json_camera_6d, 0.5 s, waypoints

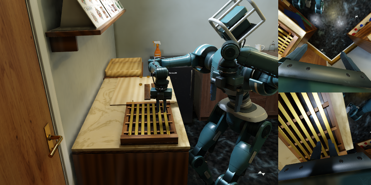R 121 94 1258, 4 92 39, 98 4 -20, 23. L 335 41 906, 5 92 39, 47 32 -82, 110. Base. Camera 708, -4 -92 -39
{"right": {"position": [0.121, 0.094, 1.258], "rotation": [0.194, -0.394, 0.898, 0.980, 0.036, -0.196], "gripper": 0.023}, "left": {"position": [0.335, 0.041, 0.906], "rotation": [0.879, -0.228, 0.419, 0.475, 0.324, -0.818], "gripper": 0.110}, "base": [0.000, 0.000, 0.000]}

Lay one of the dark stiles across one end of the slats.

{"right": {"position": [0.120, 0.078, 1.295], "rotation": [0.197, -0.396, 0.897, 0.979, 0.038, -0.198], "gripper": 0.055}, "left": {"position": [0.334, 0.041, 0.905], "rotation": [0.878, -0.223, 0.422, 0.476, 0.326, -0.817], "gripper": 0.110}, "base": [0.000, 0.000, 0.000]}
